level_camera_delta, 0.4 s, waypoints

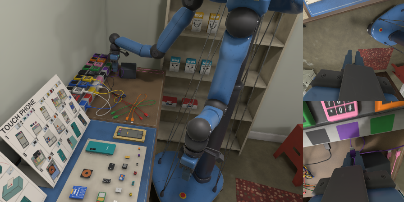R -204 732 1479, 0 100 -1, 11 0 99, 15. L 187 679 543, 0 100 0, 49 0 87, 13. Base. Camera 792, 4 55 83, 100 -8 0

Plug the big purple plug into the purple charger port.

R484516502500500501485 L499500500500500500500 B500500500
